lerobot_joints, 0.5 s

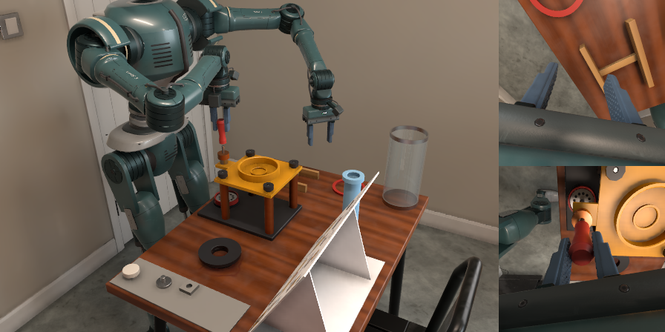R joints 75 17 -85 125 -101 98 1, 279 -10 276, 0 1 -100, 97 26 0, 26. L joints 88 49 -116 93 -93 62 3, 469 279 152, 0 1 -100, -66 -75 -1, 58. Torso joints 493. Base. Camera 1030 -1023 818, -48 74 -47, 85 53 -4
{"right_j1.pos": 75.3, "right_j2.pos": 17.4, "right_j3.pos": -84.8, "right_j4.pos": 125.0, "right_j5.pos": -101.4, "right_j6.pos": 98.3, "right_j7.pos": 1.0, "right_grip.pos": 23, "left_j1.pos": 88.0, "left_j2.pos": 48.8, "left_j3.pos": -116.5, "left_j4.pos": 92.6, "left_j5.pos": -93.2, "left_j6.pos": 62.3, "left_j7.pos": 3.4, "left_grip.pos": 53, "t1.pos": 492.6, "forward.pos": 0.0, "left.pos": 0.0, "turn_left.pos": 0.0}

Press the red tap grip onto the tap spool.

{"right_j1.pos": 74.7, "right_j2.pos": 17.5, "right_j3.pos": -85.8, "right_j4.pos": 124.3, "right_j5.pos": -101.9, "right_j6.pos": 98.1, "right_j7.pos": 0.4, "right_grip.pos": 14, "left_j1.pos": 88.0, "left_j2.pos": 48.8, "left_j3.pos": -116.5, "left_j4.pos": 92.6, "left_j5.pos": -93.2, "left_j6.pos": 62.3, "left_j7.pos": 3.4, "left_grip.pos": 53, "t1.pos": 492.6, "forward.pos": 0.0, "left.pos": 0.0, "turn_left.pos": 0.0}
